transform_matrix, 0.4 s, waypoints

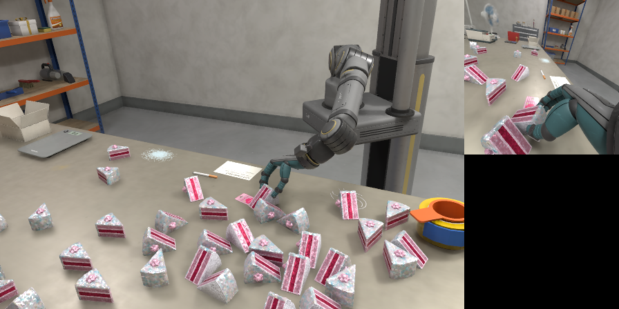R 489 408 44, 55 15 -82, 26 -96 0, 32, tips 13 16 104, 17 60 105, 3 61 105. Camera 743 1160 523, -20 -88 -43, -97 25 -7
matrix: 0.791 0.265 0.552 0.489 0.219 -0.964 0.149 0.408 0.571 0.003 -0.821 0.044; gripper: 0.032; thumb: 0.013 0.016 0.104; index: 0.017 0.060 0.105; middle: 0.003 0.061 0.105

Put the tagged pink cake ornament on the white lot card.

matrix: 0.791 0.265 0.552 0.492 0.219 -0.964 0.149 0.398 0.571 0.003 -0.821 0.100; gripper: 0.017; thumb: 0.014 0.030 0.102; index: 0.017 0.051 0.103; middle: 0.004 0.055 0.104
